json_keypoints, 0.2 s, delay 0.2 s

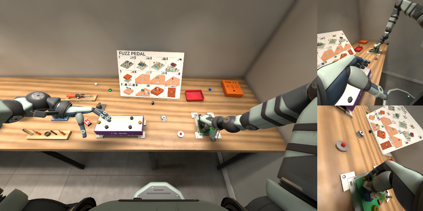R 455 -243 31, 0 0 -100, 87 50 0, 4, tips 12 28 105, 13 53 105, 6 37 62, -8 35 55. L 354 239 225, -56 -51 -66, -67 75 -1, 81, tips 13 10 103, 18 -89 104, 3 -89 105, -11 -90 102. Base. Head 0 52. Camera 130 0 644, 62 0 -78, 0 -100 0
{"right": {"points": [454.5, -242.8, 151.4, 444.4, -249.3, 31.4, 465.3, -237.2, 31.4], "thumb": [11.9, 28.3, 104.6], "index": [13.1, 53.0, 105.3], "middle": [5.6, 37.2, 62.1], "ring": [-8.4, 34.8, 55.1]}, "left": {"points": [420.9, 299.6, 304.0, 320.6, 276.4, 224.4, 387.6, 201.4, 225.4], "thumb": [12.6, 10.3, 103.3], "index": [17.8, -89.0, 104.3], "middle": [3.3, -89.5, 105.3], "ring": [-10.6, -90.1, 102.1]}, "base": [0.0, 0.0, 0.000], "head": [-0.001, 0.900]}

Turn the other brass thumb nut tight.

{"right": {"points": [454.4, -242.5, 151.8, 442.0, -250.3, 31.8, 467.5, -235.6, 31.9], "thumb": [6.7, 25.2, 104.1], "index": [18.7, 56.3, 105.3], "middle": [5.6, 37.1, 62.2], "ring": [-8.4, 34.8, 54.3]}, "left": {"points": [420.7, 299.6, 304.2, 320.4, 276.4, 224.5, 387.5, 201.5, 225.4]}, "base": [0.0, 0.1, 0.000], "head": [-0.002, 0.899]}
